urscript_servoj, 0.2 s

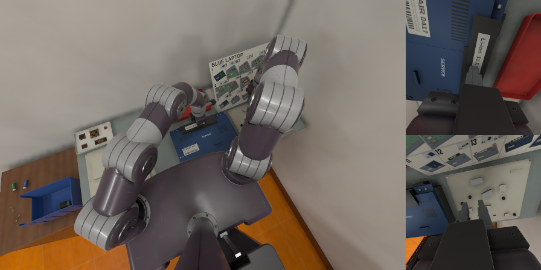R joints 43 27 53 63 0 36 -43, 372 -477 146, 0 0 -100, 0 -100 0, 24. L joints -48 64 15 67 0 34 138, 390 -173 76, 1 0 -100, 100 0 1, 0. Torso joints 818. Base. Camera -3 -27 866, 37 -16 -91, -40 -92 0
servoj([0.7458, 0.4768, 0.9301, 1.1069, 0.0020, 0.6258, -0.7498]) # right
rq_move(191) # right
servoj([-0.8316, 1.1115, 0.2654, 1.1656, -0.0035, 0.5897, 2.4045]) # left
rq_move(255) # left
set_torso([0.818])
set_base([0.000, 0.000, 0.0000])

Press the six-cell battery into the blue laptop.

servoj([0.7454, 0.4790, 0.9291, 1.1052, 0.0017, 0.6268, -0.7491]) # right
servoj([-0.8242, 1.1523, 0.2527, 1.1268, 0.0033, 0.6104, 2.3914]) # left
set_base([0.000, 0.000, 0.0002])
